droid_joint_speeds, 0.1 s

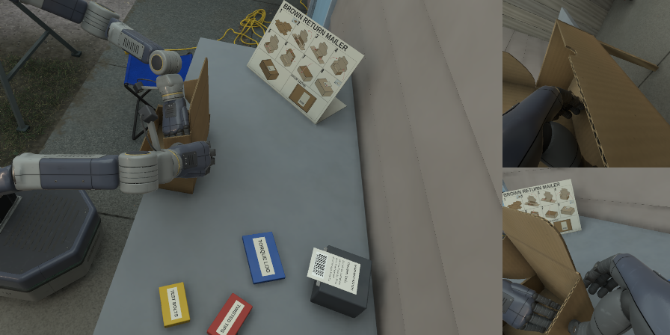R joints 25 75 -57 39 103 -69 -5, 675 -105 988, -26 66 -71, 93 37 1, 45, tips 15 14 124, 21 74 125, 4 74 125, -12 75 121, -27 77 109. L joints 24 58 -68 62 78 -52 -75, 633 38 833, 46 -3 -89, -1 100 -4, 89, tips 8 5 124, 17 -100 124, 4 -98 125, -12 -98 122, -28 -99 105. Torso joints 538. Base. Camera 793 -675 1663, 4 63 -77, 98 12 15

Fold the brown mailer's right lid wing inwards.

[0.23, -0.17, -0.17, 0.65, -0.33, 0.45, 0.73, 0.75, -0.002, 0.016, 0.001, 0.000, -0.041, 0.001, 0.000, -0.039, 0.004, 0.000, -0.032, 0.001, 0.000, -0.036, 0.001, 0.00, 0.00, 0.00, 0.00, 0.00, 0.00, -0.01, 0.09, 0.000, 0.000, 0.000, 0.000, 0.000, 0.000, 0.000, 0.000, 0.000, 0.000, 0.000, 0.000, 0.000, 0.000, 0.000, 0.000, 0.000, 0.000, 0.00]
